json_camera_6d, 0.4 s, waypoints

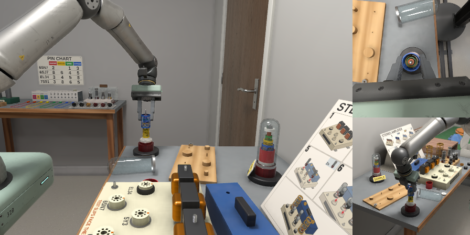R -113 -1 863, 0 96 -28, -100 -1 -5, 33. Camera 1125, 2 -98 -21
{"arm": {"position": [-0.113, -0.001, 0.863], "rotation": [0.051, -0.276, -0.960, -0.999, -0.013, -0.049], "gripper": 0.033}}

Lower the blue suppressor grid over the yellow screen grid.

{"arm": {"position": [-0.113, 0.037, 0.871], "rotation": [0.056, -0.276, -0.959, -0.998, -0.007, -0.057], "gripper": 0.029}}
